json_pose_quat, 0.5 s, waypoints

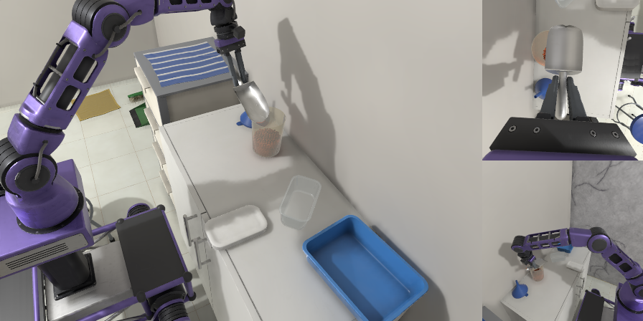R 623 148 242, 12 -31 -94, -99 1 -13, 16. Camera 223 -680 799, 31 64 -70, 90 -44 1
{"arm": {"position": [0.623, 0.148, 0.242], "rotation": [0.066, 0.687, -0.706, 0.158], "gripper": 0.016}}

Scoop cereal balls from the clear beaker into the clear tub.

{"arm": {"position": [0.658, 0.171, 0.249], "rotation": [0.002, 0.770, -0.637, 0.042], "gripper": 0.000}}
